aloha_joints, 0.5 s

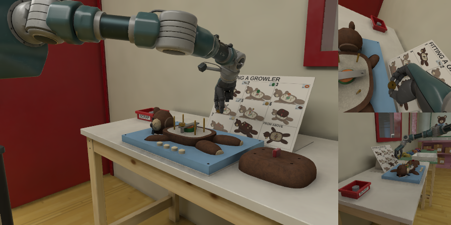R joints 70 69 -80 65 114 -51 -47, 581 -461 109, -2 0 -100, 86 52 -2, 16, tips 15 33 124, 24 65 125, 6 61 125, -10 42 56, -22 41 51. Torso joints 752. Base. Camera -390 -808 308, 84 51 -20, 51 -86 -2
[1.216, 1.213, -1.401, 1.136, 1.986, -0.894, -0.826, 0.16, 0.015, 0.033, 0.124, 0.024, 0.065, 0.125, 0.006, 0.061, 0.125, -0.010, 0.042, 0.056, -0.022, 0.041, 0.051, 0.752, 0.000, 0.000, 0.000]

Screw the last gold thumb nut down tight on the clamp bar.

[1.316, 0.891, -1.364, 0.625, 2.066, -1.662, -1.891, 0.01, 0.016, 0.051, 0.118, 0.023, 0.057, 0.123, 0.006, 0.052, 0.121, -0.010, 0.042, 0.056, -0.022, 0.041, 0.051, 0.753, 0.000, 0.000, 0.000]
